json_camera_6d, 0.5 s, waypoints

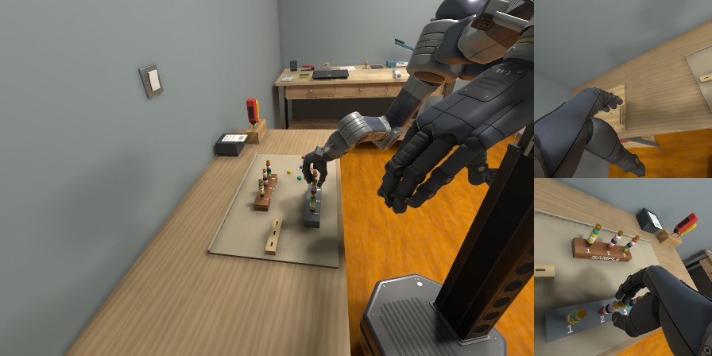R 157 11 840, 8 83 55, -62 -38 68, 20, tips 15 29 124, 24 65 125, 7 64 126, -10 41 64, -22 40 58. L 204 7 315, 8 83 55, 98 -15 8, 96, tips 15 12 123, 21 -106 124, 4 -106 125, -13 -107 122, -28 -104 102. Base. Camera 1402, -8 -83 -55
{"right": {"position": [0.157, 0.011, 0.840], "rotation": [-0.777, 0.397, -0.488, -0.624, -0.385, 0.680], "gripper": 0.020, "thumb": [0.015, 0.029, 0.124], "index": [0.024, 0.065, 0.125], "middle": [0.007, 0.064, 0.126], "ring": [-0.010, 0.041, 0.064], "little": [-0.022, 0.040, 0.058]}, "left": {"position": [0.204, 0.007, 0.315], "rotation": [-0.154, -0.530, 0.834, 0.985, -0.154, 0.084], "gripper": 0.096, "thumb": [0.015, 0.012, 0.123], "index": [0.021, -0.106, 0.124], "middle": [0.004, -0.106, 0.125], "ring": [-0.013, -0.107, 0.122], "little": [-0.028, -0.104, 0.102]}, "base": [0.000, 0.000, 0.000]}

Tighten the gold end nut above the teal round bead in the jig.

{"right": {"position": [0.150, 0.004, 0.808], "rotation": [-0.712, 0.433, -0.553, -0.697, -0.342, 0.630], "gripper": 0.019, "thumb": [0.015, 0.029, 0.124], "index": [0.024, 0.065, 0.125], "middle": [0.006, 0.064, 0.126], "ring": [-0.010, 0.041, 0.066], "little": [-0.022, 0.040, 0.060]}, "left": {"position": [0.204, 0.007, 0.316], "rotation": [-0.154, -0.530, 0.834, 0.985, -0.153, 0.085], "gripper": 0.096, "thumb": [0.015, 0.012, 0.123], "index": [0.021, -0.106, 0.124], "middle": [0.004, -0.106, 0.125], "ring": [-0.013, -0.107, 0.122], "little": [-0.028, -0.104, 0.102]}, "base": [0.000, 0.000, 0.000]}
